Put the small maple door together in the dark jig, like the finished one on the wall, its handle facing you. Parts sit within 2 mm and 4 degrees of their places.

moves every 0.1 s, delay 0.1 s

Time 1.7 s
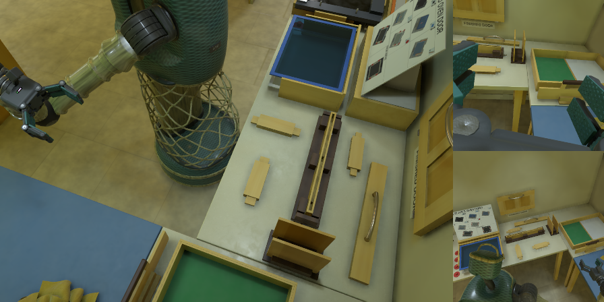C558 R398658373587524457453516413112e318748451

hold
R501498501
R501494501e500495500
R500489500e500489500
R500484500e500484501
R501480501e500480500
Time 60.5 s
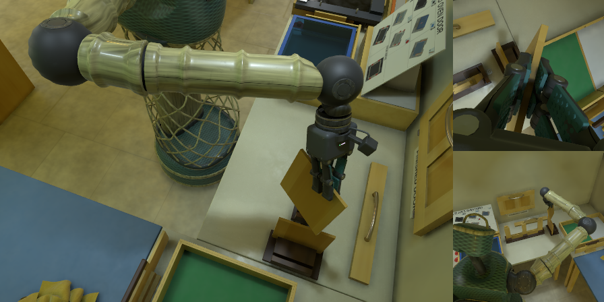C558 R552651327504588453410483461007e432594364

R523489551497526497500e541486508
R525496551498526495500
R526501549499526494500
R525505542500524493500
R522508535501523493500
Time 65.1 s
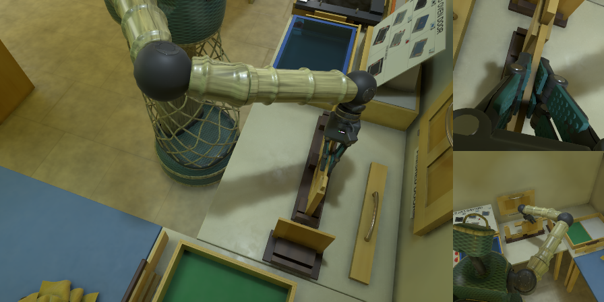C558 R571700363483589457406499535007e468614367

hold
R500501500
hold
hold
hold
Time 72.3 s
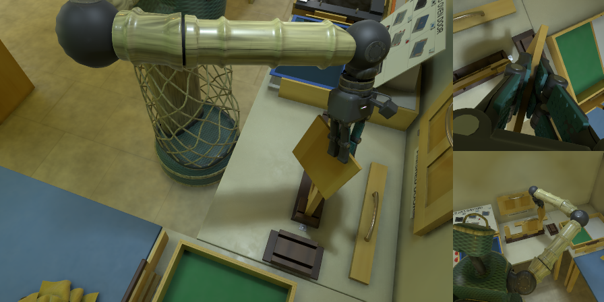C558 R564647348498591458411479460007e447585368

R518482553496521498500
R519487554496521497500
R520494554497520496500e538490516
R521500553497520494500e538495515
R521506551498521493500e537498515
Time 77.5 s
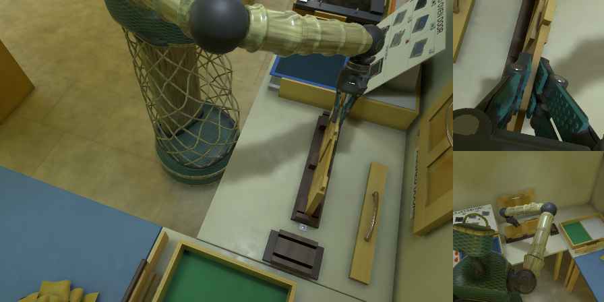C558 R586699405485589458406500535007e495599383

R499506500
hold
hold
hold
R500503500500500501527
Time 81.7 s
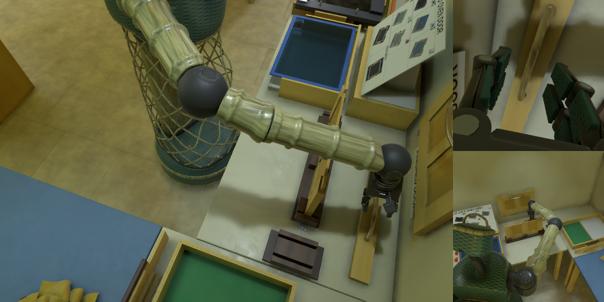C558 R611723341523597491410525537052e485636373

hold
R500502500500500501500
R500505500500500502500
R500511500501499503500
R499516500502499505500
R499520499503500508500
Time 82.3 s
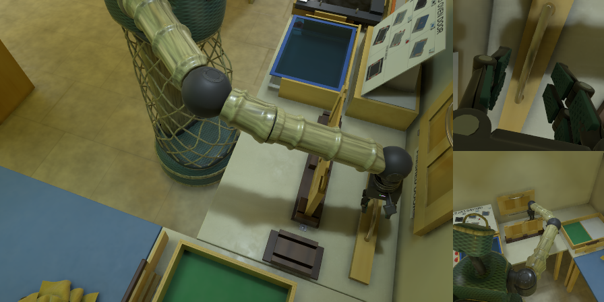C558 R611728341518598493409520536052e489638375

R500522500503500510500
R500523501504500510500
R500521502504500509500
R499515501502500507500
R499509501501500505500
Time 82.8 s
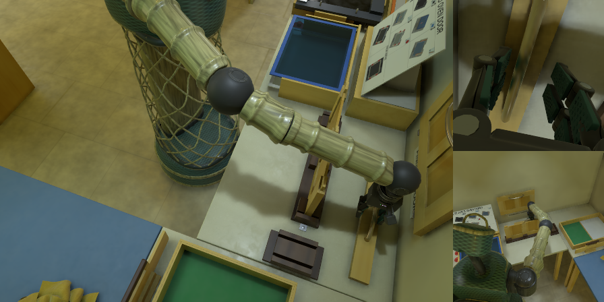C558 R611739341502600500407502537052e503648385

R500503500
hold
hold
R500500501500500500468
hold
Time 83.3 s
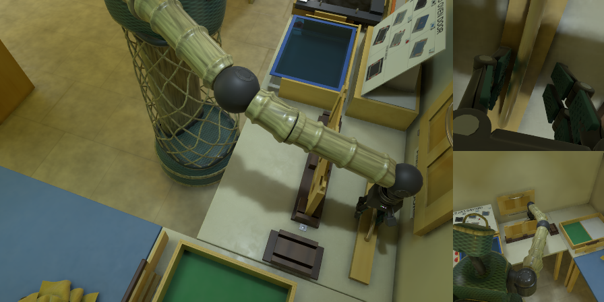C558 R611740341500600500407500537052e505649387

hold
R500499500
R499500500
hold
hold
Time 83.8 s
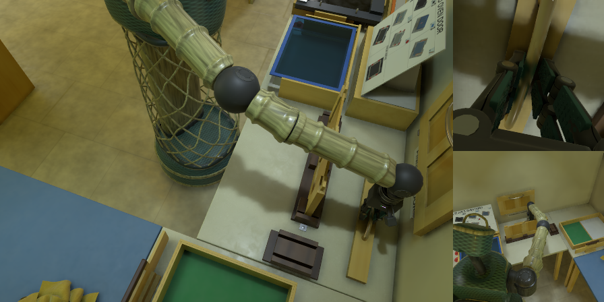C558 R611740341500600500407500537021e505649387

R500504500
R500508500
hold
R500503500
R500503500500500500490
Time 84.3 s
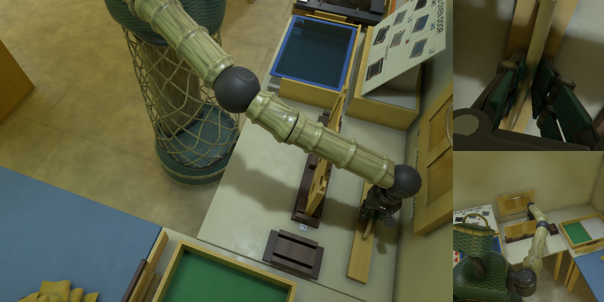C558 R611741341500600500407500537020e506650388

R500503500500500500490
R500503500500500500490
R499502501500500500495
R500502501500500500495
R500502501500500500495
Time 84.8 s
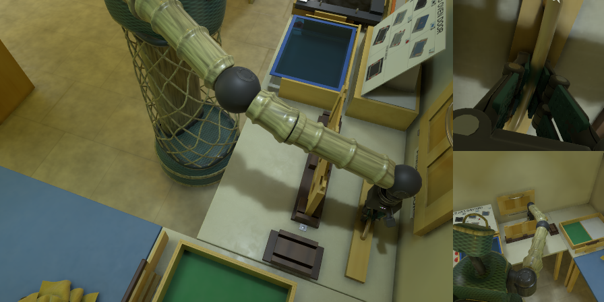C558 R611742341500600500407500537010e506650388

hold
hold
R498499501
R496495502499500499500
R493484503498498497500
R489472505497496495500
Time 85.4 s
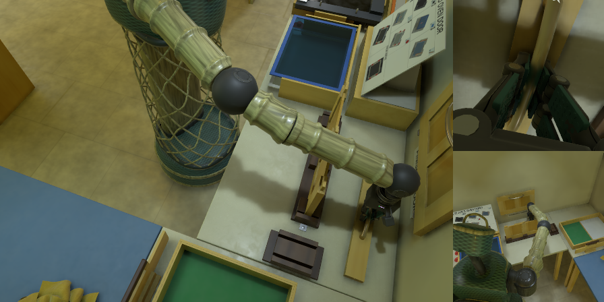C558 R609740341501600498407502536010e501647384

R487460506495494491500
R487455507493491488500e447467467
R489454507490488485500
R492458508488487484500
R494460508486486484500
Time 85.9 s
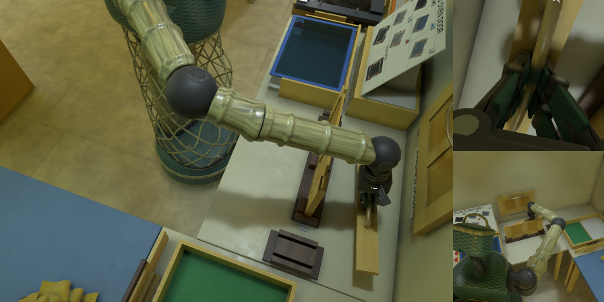C558 R603719345526595483405528516010e474629368

R496463508484485485500
R498464509482485485500
R498465509481485486500
R499466509480486488500e471492493
R500467510479486489500e477496495
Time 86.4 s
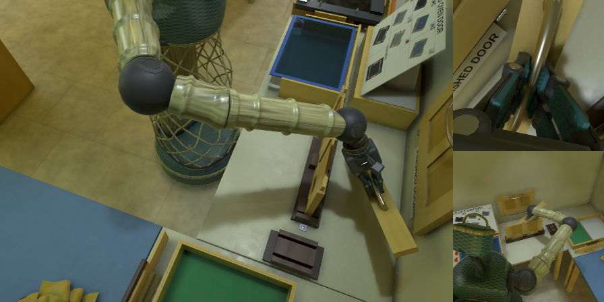C558 R602700349556575464417550477010e456619363

R500469511477487490500e481498496
R500469511476488492500e482502496
R500469511475489493500e486503497
R500472513475489494500e487506497
R499473513475490495500e490504498
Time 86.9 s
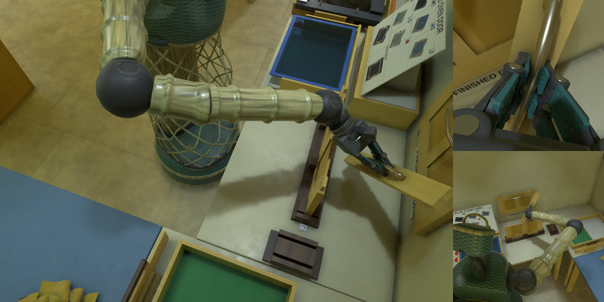C558 R602684355574546451434541437010e447620361

R499474513475491496500
R498477514475493498500
R497477514475494499500
R496480514477495499500
R495482513478496500500
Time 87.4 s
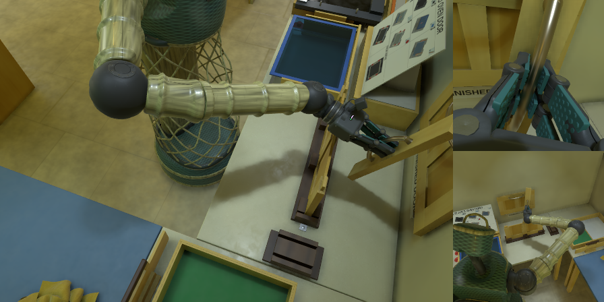C558 R600672362583518447445508417010e445619360

R494483513478497501500
R494484514478497502500
R492485515478497502500
R490487516478498503500
R488488517477499504500
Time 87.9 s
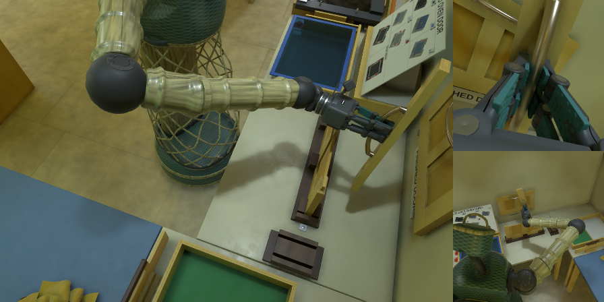C558 R596664369585499447450470419010e445614361

R487489518476499505500
R485490519475499506500
R482493520474500508500
R479497521471500510500
R477502522470500512500
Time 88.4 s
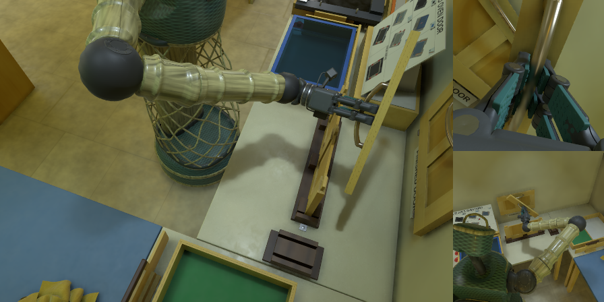C558 R587660380587486453458428444010e445605362

R476510521469499515500
R476517520469499517500
R479525517472498518500
R483530513476498517500
R489531508482498514500
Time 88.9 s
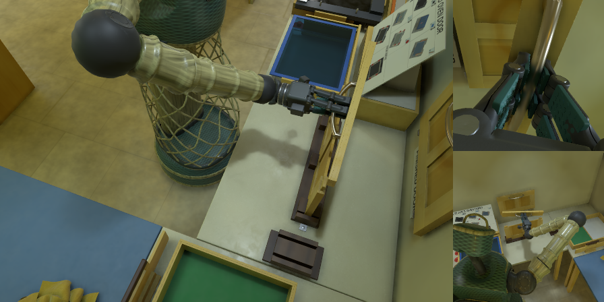C558 R575671390592491462487401491010e447594366

R494527504488498509500
R497519502494499505500
R499510501498500502500
hold
R500500501
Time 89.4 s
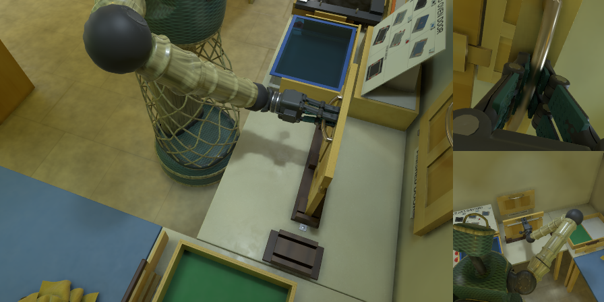C558 R573680391593496465496400502010e451594366

hold
hold
R501500501
R501502501500500500500
R502504502
R503506503500500501500
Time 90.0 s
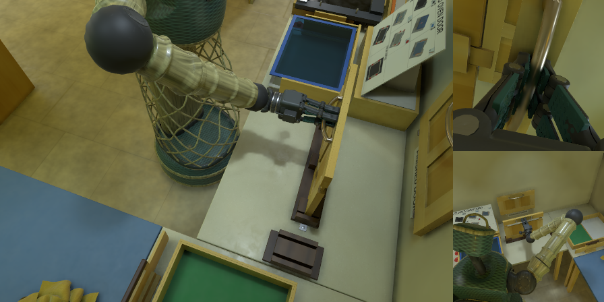C558 R573681391593496465497400502010e452595366

R503507503
R502508502500500501500
R500509501
R499508500
R500505500
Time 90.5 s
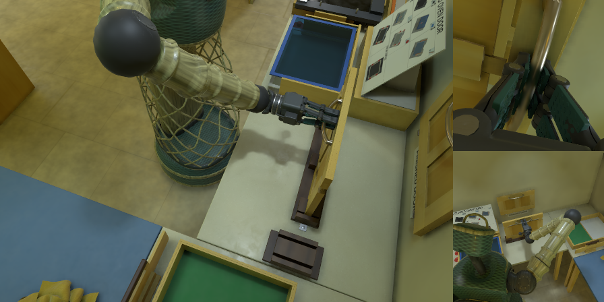C558 R574685392594498465499400502010e455597366

R500503500
R500501501500500500500
hold
hold
R500500500
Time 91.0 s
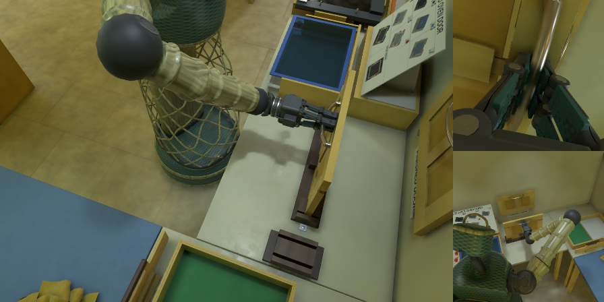C558 R574687392594498465499400501010e455598366

R500502500
R500504501
R500506501
R500508501
R500509501
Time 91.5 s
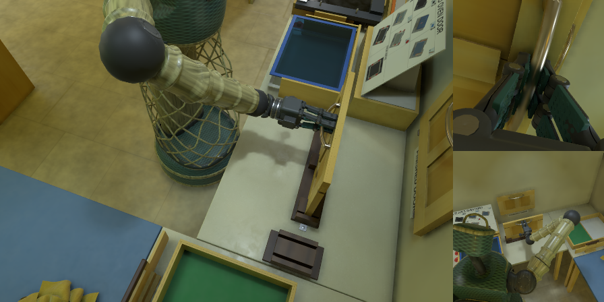C558 R574690392594498465499400501010e456600366

R500506501
R500503500
hold
hold
R500503500500500501520
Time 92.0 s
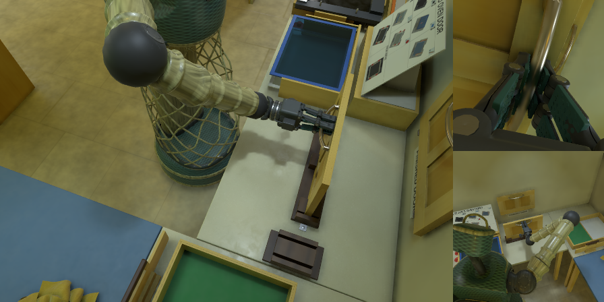C558 R574691392594497465498400501010e457602365

hold
hold
hold
hold
hold
R497500502
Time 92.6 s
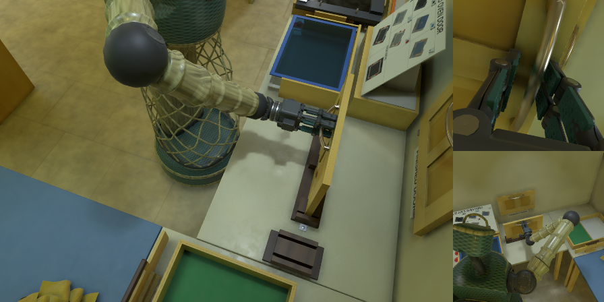C558 R574692392594498465499400501030e457602366

R492499504
R484499506500499500500
R477498509500497500540
R469496512500491500540e472490497
R464493515500485500540
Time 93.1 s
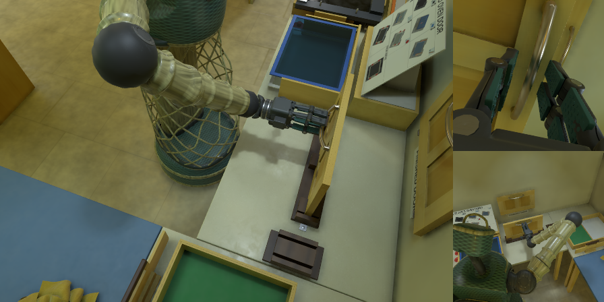C558 R564691396596498471499400501059e449600364

R465491515500482500540
R470490513500481500537
R479492508500485500500
R487495505500490500500
R495498503
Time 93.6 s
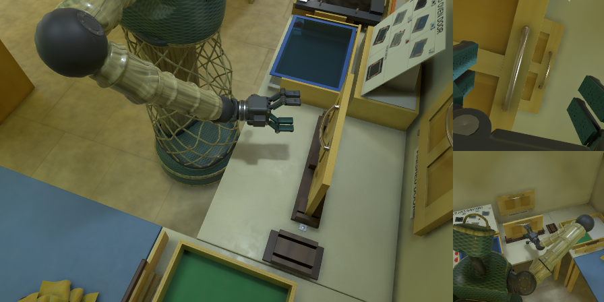C558 R550687402600498498498400500112e430593364

hold
hold
hold
hold
hold
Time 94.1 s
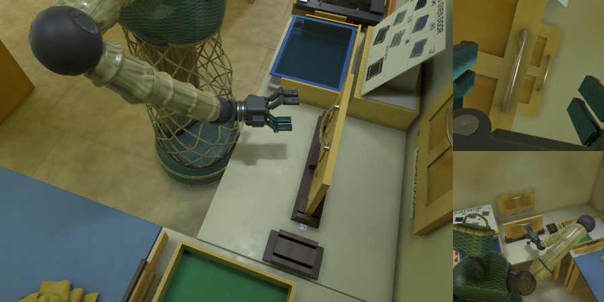C558 R550687402600498499498400500112e429593364

R500500501
hold
hold
hold
hold
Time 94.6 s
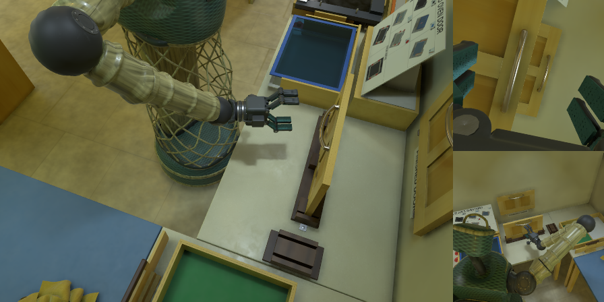C558 R550687402600498499498400500112e429593364

done
